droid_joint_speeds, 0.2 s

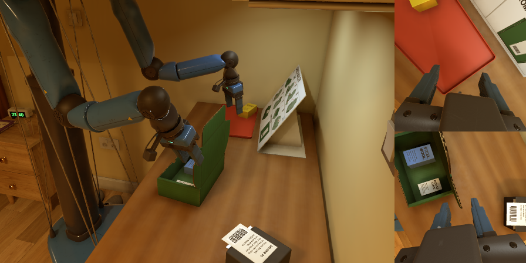R joints 7 18 95 28 -102 -82, 576 -168 212, 20 44 -87, 98 -14 16, 38. L joints 22 12 92 -7 -95 29, 501 411 123, 10 16 -98, 79 -62 -2, 72. Torso joints 753. Base. Camera 900 -816 679, -38 80 -47, 90 43 0

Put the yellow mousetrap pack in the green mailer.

[0.00, 0.00, 0.00, 0.00, 0.00, 0.00, 0.59, 0.50, 0.36, -0.50, -0.07, 0.19, 0.27, 0.23, 0.000, 0.000, 0.000, 0.00]
